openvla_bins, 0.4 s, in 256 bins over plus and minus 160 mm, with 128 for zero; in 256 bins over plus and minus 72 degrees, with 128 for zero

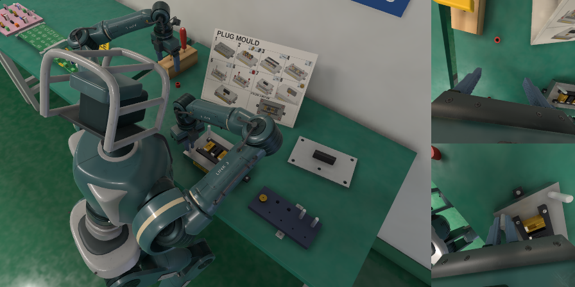R -97 9 1102, -2 61 79, 80 -47 38, 11. L -187 -322 1203, 0 60 80, 74 54 -41, 90. Base. Camera 944, 2 -61 -79

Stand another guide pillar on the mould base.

128 128 128 128 128 128 48 128 128 128 128 128 128 208 128 128 128
